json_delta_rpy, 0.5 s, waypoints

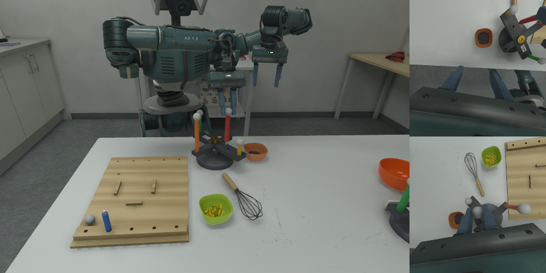R 458 53 966, 40 -5 -91, -13 -99 0, 23. L 379 228 1021, 0 0 -100, -46 -89 0, 64. Base. Camera 1106 -262 1265, -83 30 -48, 34 94 1

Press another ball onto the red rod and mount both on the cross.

{"right": {"position": {"x": -3.4, "y": 11.2, "z": -13.1}, "rotation": {"roll": -0.1, "pitch": -0.1, "yaw": 0.5}, "grip": 0.10}, "left": {"position": {"x": 0.1, "y": -0.1, "z": -0.2}}, "base": {"forward": -0.2, "left": 0.0, "turn_left": 0.0}}
